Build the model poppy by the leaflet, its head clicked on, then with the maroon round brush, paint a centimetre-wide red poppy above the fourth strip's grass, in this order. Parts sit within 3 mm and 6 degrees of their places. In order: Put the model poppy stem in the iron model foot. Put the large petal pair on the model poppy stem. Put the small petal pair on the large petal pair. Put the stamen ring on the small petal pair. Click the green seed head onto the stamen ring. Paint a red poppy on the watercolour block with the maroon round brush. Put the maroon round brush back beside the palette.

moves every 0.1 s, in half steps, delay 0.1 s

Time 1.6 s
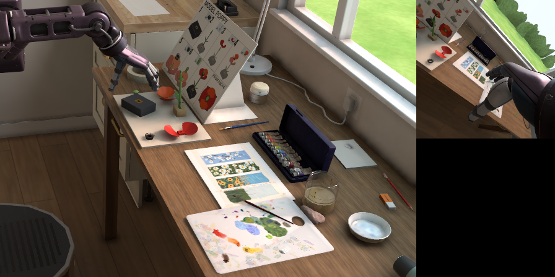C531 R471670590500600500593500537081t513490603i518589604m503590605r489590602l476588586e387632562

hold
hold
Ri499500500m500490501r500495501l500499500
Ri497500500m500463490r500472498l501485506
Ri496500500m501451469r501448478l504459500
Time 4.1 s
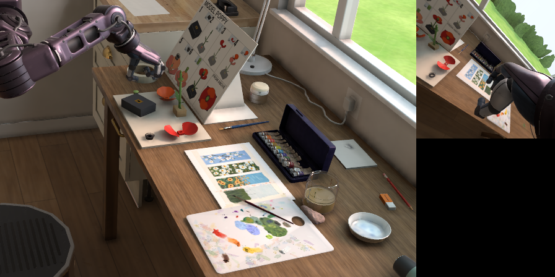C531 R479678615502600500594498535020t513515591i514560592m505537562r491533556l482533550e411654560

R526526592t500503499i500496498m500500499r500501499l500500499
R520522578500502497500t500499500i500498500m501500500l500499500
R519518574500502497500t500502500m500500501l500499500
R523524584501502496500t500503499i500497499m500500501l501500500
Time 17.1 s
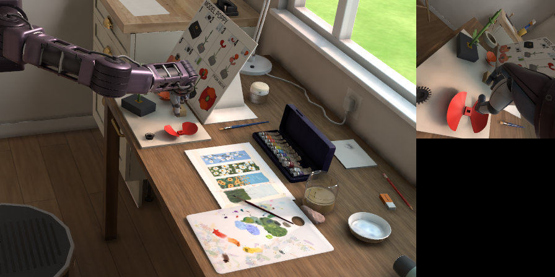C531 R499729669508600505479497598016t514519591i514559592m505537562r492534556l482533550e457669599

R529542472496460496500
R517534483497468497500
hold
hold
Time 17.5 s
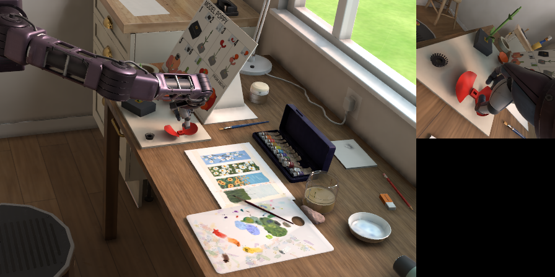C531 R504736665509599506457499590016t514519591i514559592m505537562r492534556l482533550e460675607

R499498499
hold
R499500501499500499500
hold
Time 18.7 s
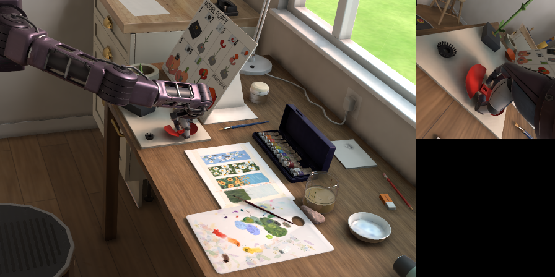C531 R504745664509599505455500589016t514519591i514559592m505537562r492534556l482533550e460680610

Rt500505500i500495500
hold
hold
Rt500503500i501495500
Ri501495500
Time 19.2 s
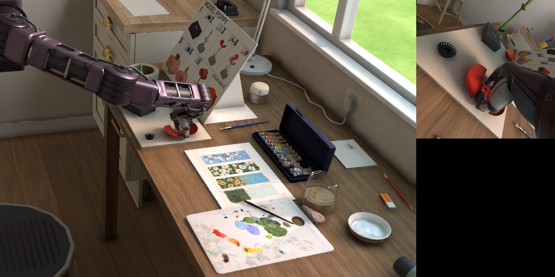C531 R504745664509599505455500589010t515523591i514555592m505537562r492534556l482533550e460680610

Rt500502500i501495500
Rt500498499i500499499
Rt500501498i500498498m500500499r500500499
Rt500503498i500497498m500500497r500500497l501500498
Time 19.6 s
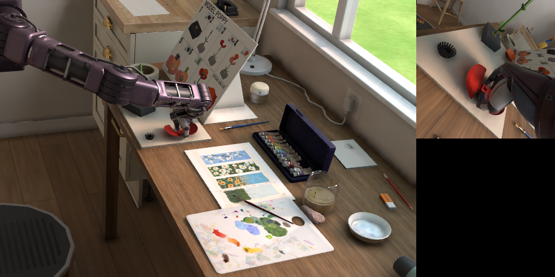C531 R504745664509599504455500589007t514524591i515552592m505537562r492534556l482533550e460680610

R499488501e503488497
R497476503500502500500t500504499i500497499m500500497
R497462503500508500500i501496499m500500497r500500498l500500498
R494454503500516500500r500500498
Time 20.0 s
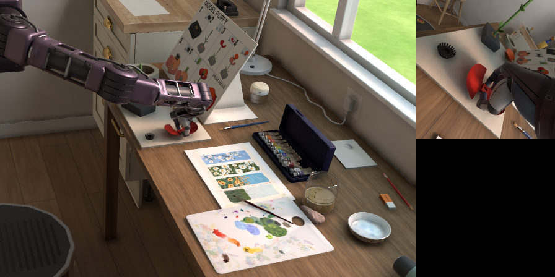C531 R504743664509599504455500590006t514525590i515551591m505537559r492534553l483533548e460678610

R496438504500526500500m500500497r500500498l500500498
R494426506500534500500t501504499i500496499r500500498l500500498
R489422511500540500500e485450456
R479428518500540500500e485446459
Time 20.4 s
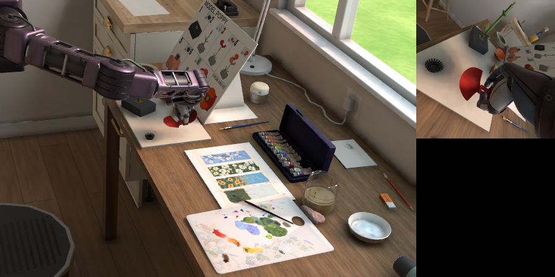C531 R504732665510600503470500595006t514525590i515551591m505537555r492534550l482533545e459672603

R468436528500540500500t501505498i501495498m500501499r499501499l500501499e488450467
R463444533501540501500
R457446542503540500500
R451456547501540501500
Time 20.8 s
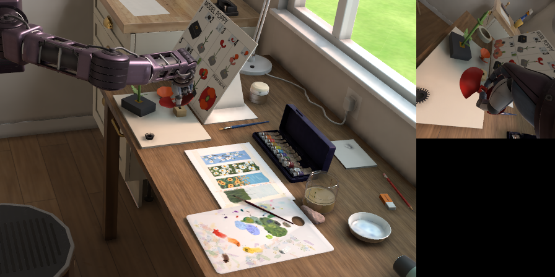C531 R499720669510599500496500600006t515525591i515550592m505538554r491534549l482534544e456663597

R447460552500540500500t500505498r500501499
R444462554500540500500
R443462556500540500500
R441464554500542503500
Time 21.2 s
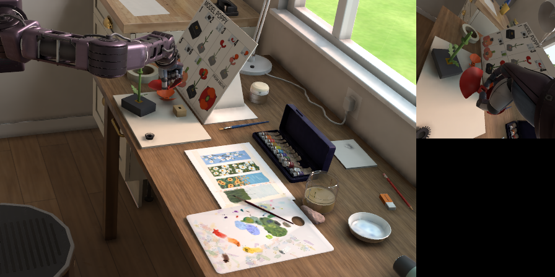C531 R491713677510599498519500598006t515525591i515550592m505538554r491535549l482534544e456654597

R443464556500542503500e514464543
R444466554501542501500e515466550
R446468553501540499500e515466558
R448474550501540499500
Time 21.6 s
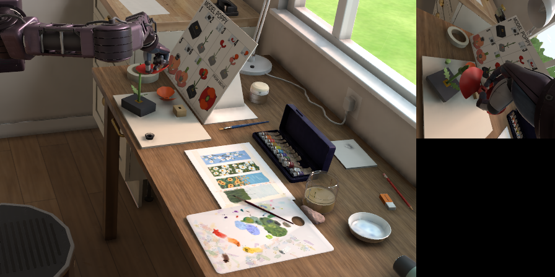C531 R479705688509599495548501588006t515525591i515550592m505538554r491535548l482534544e458647605

R457484542500536500500
R467496532500532500500
R483502517500520500500
hold
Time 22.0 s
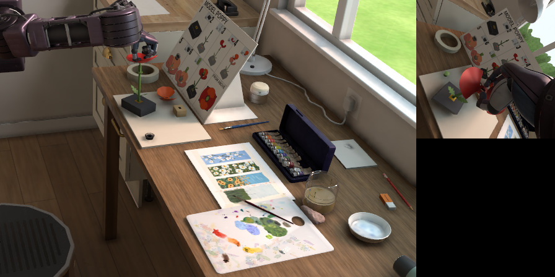C531 R470702696508599493568500574006t515525591i515550592m505538554r491535548l482534544e461643616

hold
R497500500
hold
hold
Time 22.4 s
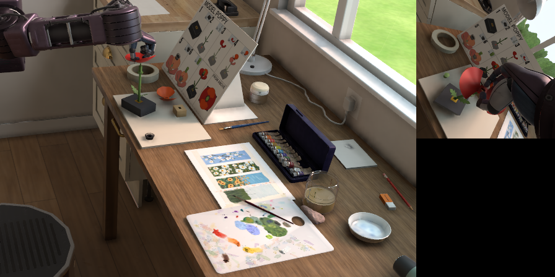C531 R470702697508599493570500571006t515525591i515550592m505538554r491535548l482534544e461643618

R497500503
hold
R497500503
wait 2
R500502500506498506500
R503504500511496514500
R506508500517492520500
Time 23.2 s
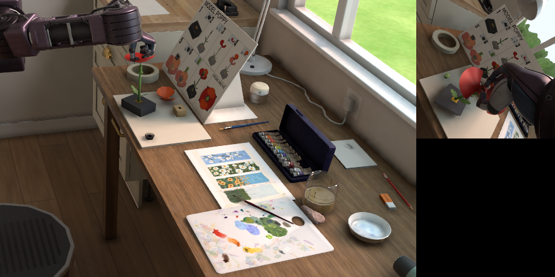C531 R469702697507599493570500571006t515525591i515550592m505538554r491535548l482534544e461644617

R507508502518492521500
R506508503515494516500
R504506501510496510500
R500510500
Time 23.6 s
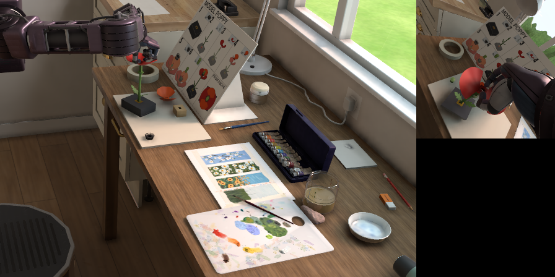C531 R471704698494600505567501575006t515525591i515550592m505538554r491535548l482534544e461648611

R499512501503498503500
R497514503
R499512501
R497510500
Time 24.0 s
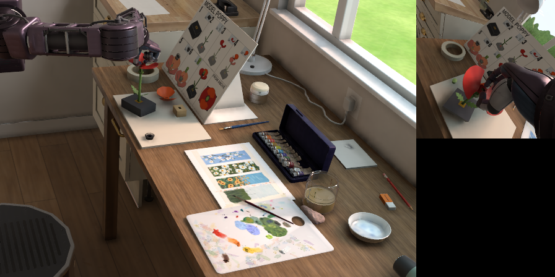C531 R471706698491599507565501576006t515525591i515550592m505538554r491535548l482534544e461650610

hold
hold
R499498501
hold
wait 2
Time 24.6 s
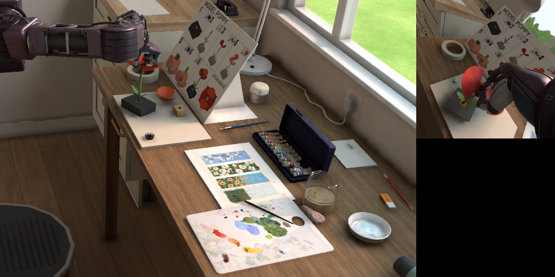C531 R471707698491599507565501576006t515525591i515550592m505538554r491535548l482534544e461651610

R499498501
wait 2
R497506503496500493500
R496514501492498489500
R494520503489498486500
R494520503490498487500t500504499i501496498
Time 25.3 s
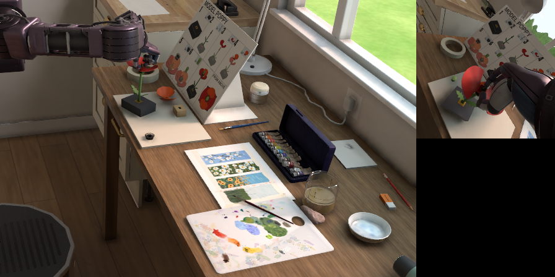C531 R471709698495600504565500576006t515525591i515550592m505538554r491535548l482534544e461651611

R494512503493498490500t500501500i500499500
Rt500499500i500501500
R497502500t500496500i499503500
Rt499494500i499506500
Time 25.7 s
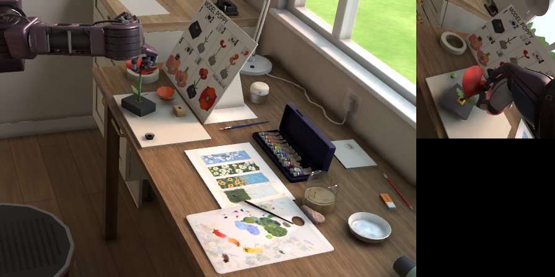C531 R470711698501600500564500577007t515525591i515551592m505538554r491535548l482534544e462652614

Rt499494500i499509500m500499504r500499502l500499503
Rt499497500i499506500m500500505r500498503
Rm500500505r500499505
Rt500501500m500500504
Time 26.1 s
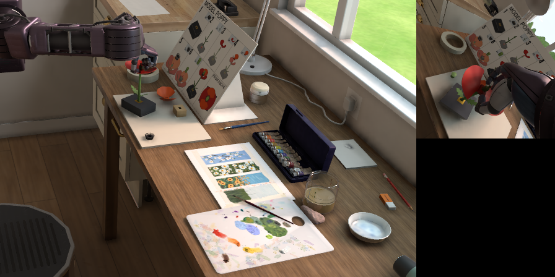C531 R470711698501600500564500577017t514519591i514559592m505537558r491534551l482533546e462652614

Rm500499503r500500503l500500501
Rl500500501
Rm500500501r500500502l500500501
Rl501500501
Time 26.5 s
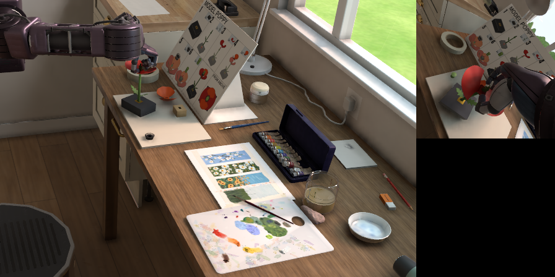C531 R470711698501600500564500577016t514520591i514559592m505537562r492534555l481533548e462652614

Rl501500501
R499488501l501500501e497486500
R497468503501500499500l500500501e494474497
R499448504500504497500l500500501
R503438509497510497500
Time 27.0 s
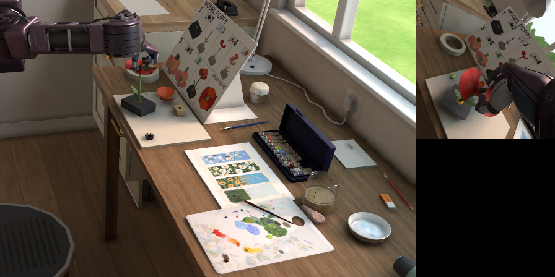C531 R470708698501600500564499577016t514520591i514559592m505537562r492534556l482533549e461649614

R524452527492520497500
R554482553486528494500
R574516573485534493500
R580540576483538491500e511510629
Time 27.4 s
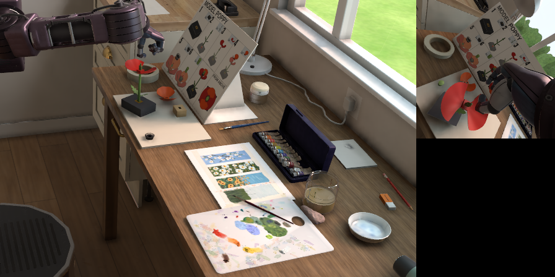C531 R475700702503600495572501569016t514520591i514559592m505537562r492534556l482533550e462643621

R567562566483540491500
R550582549482540490500e495530622
R532604533482538490500e490542613
R517614520482536490500e486554597
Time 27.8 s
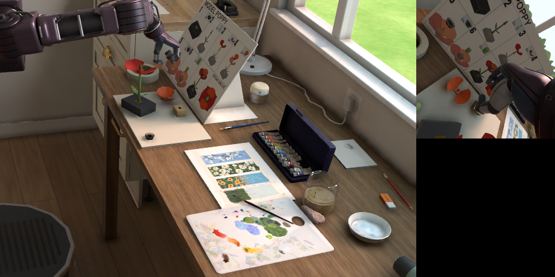C531 R489713715505598481589505545016t514520591i514559592m505537562r492534556l482533550e463647645

R506610509485532490500e486566583
R500594503487528493500
R499562501492518494500
R496530501
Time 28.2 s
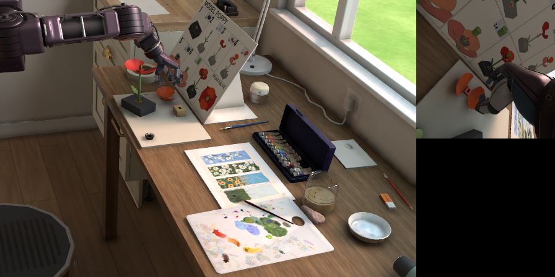C531 R491731716505596471596504527016t514520591i514559592m505537562r492534556l482533550e460658661

hold
R499500499
hold
hold
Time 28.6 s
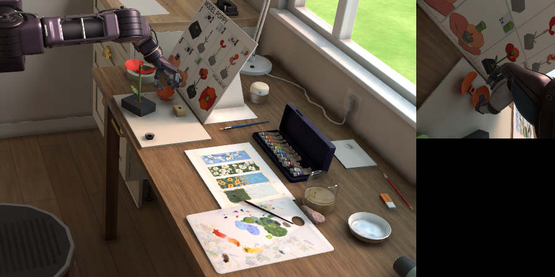C531 R491735716505595469597503524016t514520591i514559592m505537562r492534556l482533550e459661663

hold
R497510500
R497524500500502500500
R497534500
R497536500
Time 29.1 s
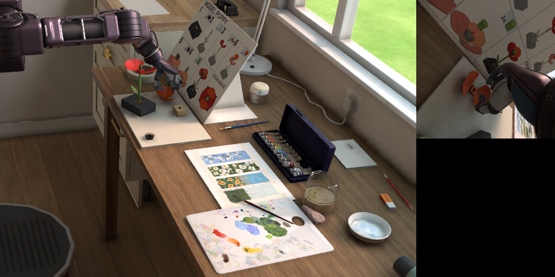C531 R491737716504595469597503523016t514520591i514559592m505537562r492534556l482533550e459663664

R499532501
R497528500
R499516501
hold
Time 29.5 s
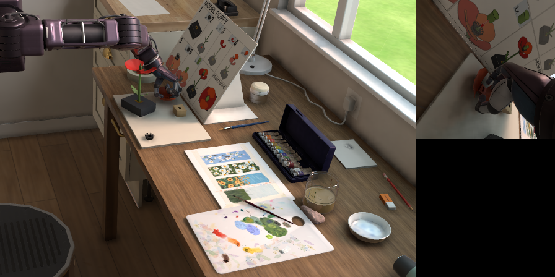C531 R491744716504595469597503523016t514520591i514559592m505537562r492534556l482533550e459668665

hold
Rt500505500i500495501
hold
Ri501495500
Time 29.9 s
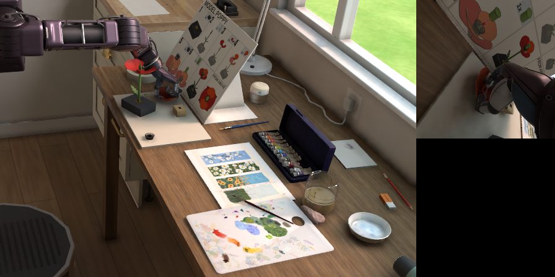C531 R491744716505595469597503523014t514521591i514558592m505537562r492534556l482533550e458668665

Ri501494500
Ri501494500
Rt500502500i500495500
R494502500t500497500i501494500
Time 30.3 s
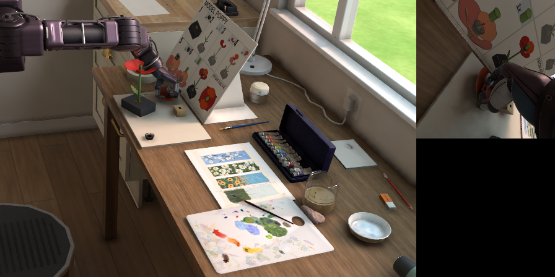C531 R491744716505595469597503523008t514525591i515554592m505537562r492534556l482533550e458668665

Rt500499499i500499499
Rt501502498i501497498m500500499r500500499
Rt501504498i501496498m500500497r500500497l500500498
R496498501t501504499l501500498
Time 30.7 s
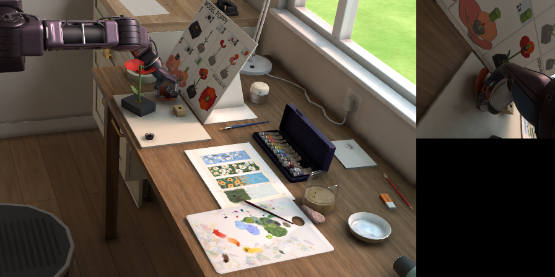C531 R491744716504595469597503523008t514524590i515552591m505537562r492534555l482533550e458668665

R496488501m500500497
R499476501499498501500m500500497r500500498l501500498
R503464503500486500500t500502500i500497499r500500498e507468490
R507458507500472500500i500498499m500500498r500500498l500500498
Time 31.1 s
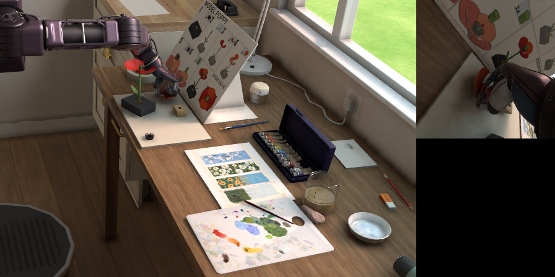C531 R491743716504595469597503523006t515525590i515551591m505537558r492534553l482533547e459667665

R510452510500462500500r500501499l500501499
R511448511500458500500
R511446511500456500500m500500501e513476459
R510446510500456500500e513482456
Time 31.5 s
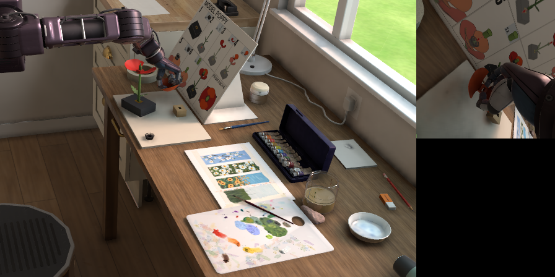C531 R493734718511595471590504544006t515525591i515550591m505537556r492534551l482534546e460660660

R506448506500456500500e511476456
R501452504500456500500
R496454499500456500500
R492454494500456500500
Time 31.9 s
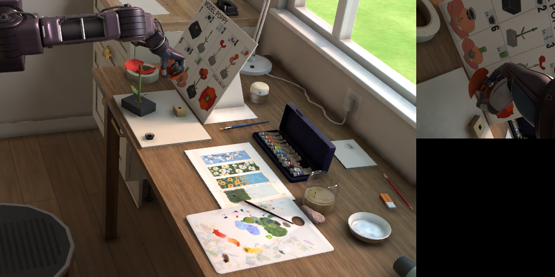C531 R495725720518595474576504565006t515525591i515550591m505537557r492535551l482534546e463655652

R486458488500456500500
R482458487500456500500t499503498i500497499
R476460484501456501500
R473462481501456501500e498468452
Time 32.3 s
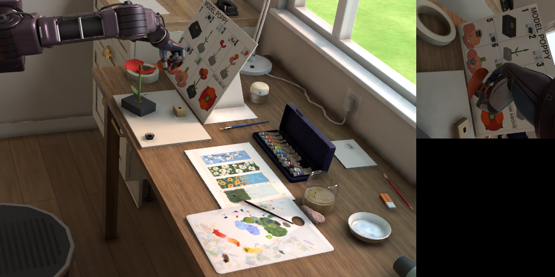C531 R493716718526595481550504587006t515525591i515550591m506537557r492535551l482534546e464650643

R471464478500456500500e496470450
R468466476500458500500
R464468474499456501500t501503499
R462468473499456501500t501504498i501496498m500500499r500500499
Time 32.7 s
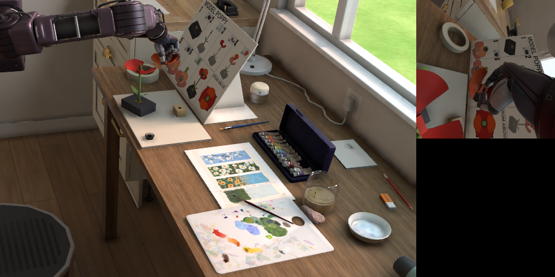C531 R488709714530595490523503597006t514525590i515551592m506537557r492535551l482534546e463645633

R461468471499456501500i501495498r500501499l500500499
R461468471500456500500t500505498m500500498r500501498
R462470470500456500500l500500499
R464474471499456501500
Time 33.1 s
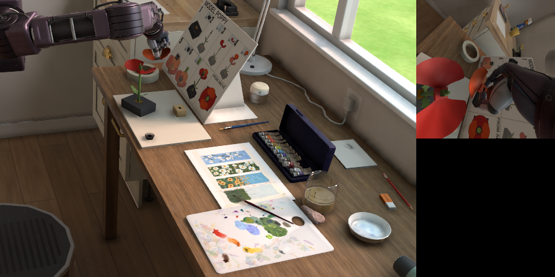C531 R481703709531595499493503600006t514525590i515551592m506537556r492535550l482534545e462643623

R465478473499456501500
R466482474499456501500
R471488476499456501500
R473492478499456501500
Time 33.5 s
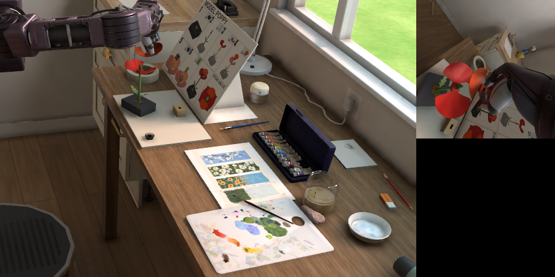C531 R476699704531595507468503595006t514525590i515551592m506537555r492535549l482534544e461645615

R476502481499456501500e500522486
R479510484500456500500
R486518488500460500500t501504498m500501499
R492524494500466500500t500503499i500497499m500501500
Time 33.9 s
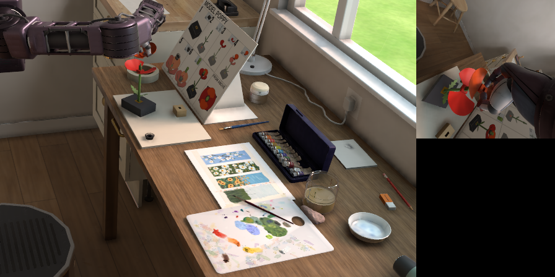C531 R470698700527595516439504579006t514525590i515551592m506537555r492535549l482534544e461650612

R496518499500478500500m500500501r500500501l500500501
Rt500503499m500499502
hold
hold
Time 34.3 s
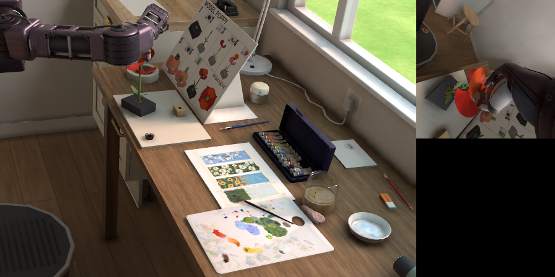C531 R470702699524595521427503568006t514525591i515551592m506537556r492535550l482534545e462654612

R499502501490502501500
R497504503482504501500
R499504504475506502500
R497506503472508502500
